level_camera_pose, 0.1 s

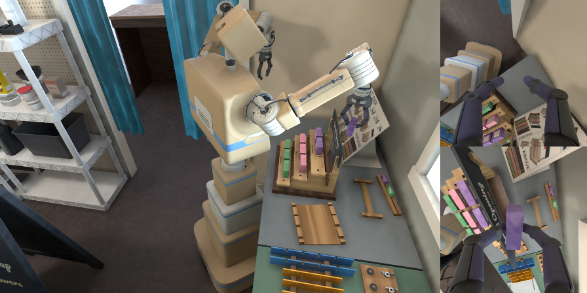R 515 691 937, 1 100 0, 83 -1 -56, 19, tips 0 -17 145, 0 19 146. L 202 677 1435, -2 100 3, 72 0 70, 34, tips 0 26 146, 0 -25 147. Base. Camera 1813, -5 64 77, 100 8 0
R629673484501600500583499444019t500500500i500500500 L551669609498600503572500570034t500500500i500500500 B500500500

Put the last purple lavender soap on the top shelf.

R617666480500600500590500456005t500522491i500468484 L550669609498600503572500570034
